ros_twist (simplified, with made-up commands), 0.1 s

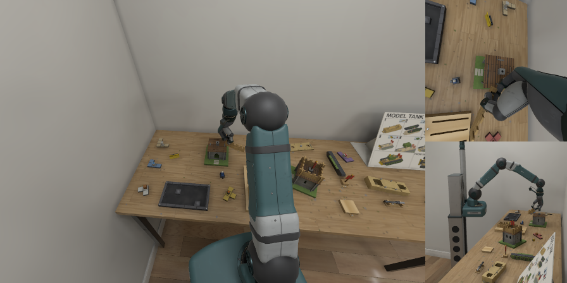R 573 -76 945, -49 -33 -81, 68 43 -59, 0, tips 34 35 107, 20 34 105, 6 43 74. Base. Camera 19 154 1552, 68 -17 -71, -24 -97 0

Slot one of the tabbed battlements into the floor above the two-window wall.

twist: {linear: {x: 0.198, y: 0.114, z: 0.030}, angular: {x: -0.01, y: -0.03, z: 0.84}}
gripper: {position: 0.000}
thumb: {thumb_x: 0.000, thumb_y: 0.000, thumb_z: 0.000}
index: {index_x: 0.000, index_y: 0.000, index_z: 0.000}
middle: {middle_x: 0.000, middle_y: 0.000, middle_z: 0.000}
cmd_vel: {linear: {x: 0.000, y: 0.000}, angular: {z: 0.00}}
